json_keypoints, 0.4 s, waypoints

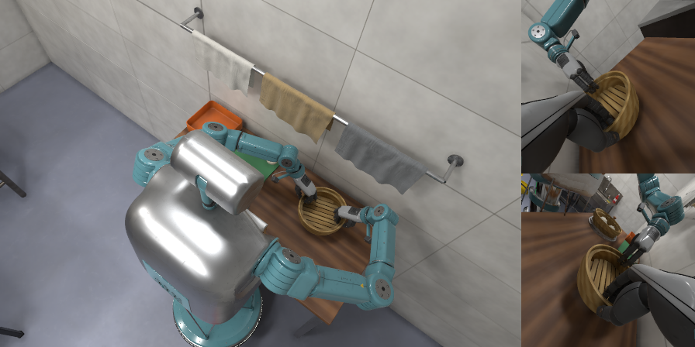R 449 -288 80, 0 -1 -100, 0 100 -1, 11, tips 16 36 124, 21 61 125, 4 63 125. L 441 -106 80, 0 0 -100, -9 100 0, 11, tips 16 -37 124, 21 -63 125, 4 -64 125. Base. Camera -210 -306 1372, 42 27 -87, 62 -79 6
{"right": {"points": [448.9, -287.7, 200.1, 449.2, -304.0, 80.2, 449.2, -272.8, 80.0], "thumb": [15.5, 35.9, 123.9], "index": [20.6, 61.2, 125.1], "middle": [4.3, 62.9, 124.9]}, "left": {"points": [440.9, -106.1, 199.9, 439.9, -90.6, 79.9, 442.5, -121.7, 79.9], "thumb": [15.5, -37.2, 123.6], "index": [21.2, -63.0, 124.6], "middle": [4.1, -63.9, 125.4]}, "base": [0.0, 0.0, 0.000]}

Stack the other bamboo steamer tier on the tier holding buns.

{"right": {"points": [414.5, -247.7, 215.2, 414.4, -258.0, 95.3, 414.4, -238.0, 95.2], "thumb": [17.3, 52.6, 117.7], "index": [20.0, 49.5, 120.6], "middle": [4.4, 57.0, 122.6]}, "left": {"points": [406.1, -67.0, 215.8, 405.5, -56.9, 95.8, 407.2, -76.8, 95.8], "thumb": [16.5, -53.2, 117.6], "index": [20.2, -54.0, 121.7], "middle": [4.1, -56.9, 122.4]}, "base": [-0.2, 0.2, 0.000]}
